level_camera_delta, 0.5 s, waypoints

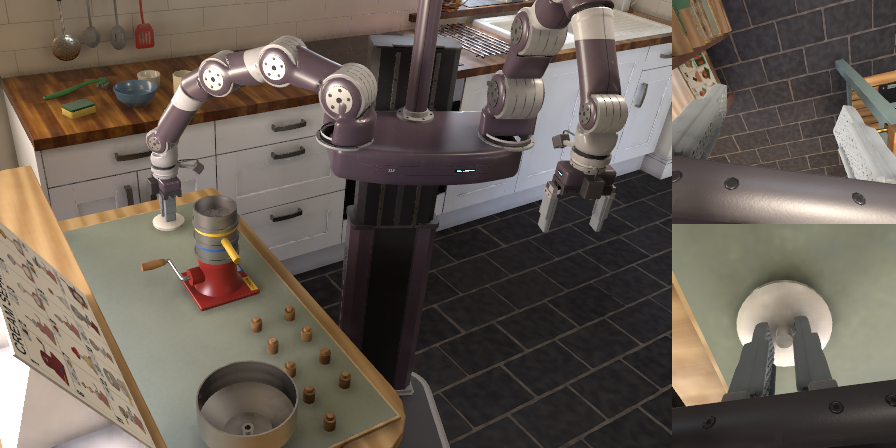R -391 972 1550, 0 100 0, 53 0 -85, 20. L 489 648 1081, 0 100 0, 99 0 13, 94. Base. Camera 1012, 3 53 85, 100 -6 0

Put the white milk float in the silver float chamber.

R499501499500500500488 L499500500500500500500 B500500500
